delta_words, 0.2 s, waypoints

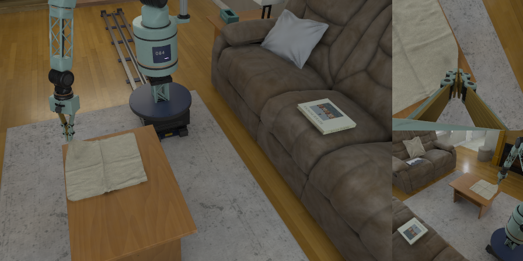R -660 1124 1199, -9 98 -17, -98 -6 21, 0. Base. Camera 1688, 1 67 75, 100 -1 0

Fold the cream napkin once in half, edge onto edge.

R right 47 up 28 away 2 tipnear 3 ccw 5 tipleft 2 open 1 B500500500
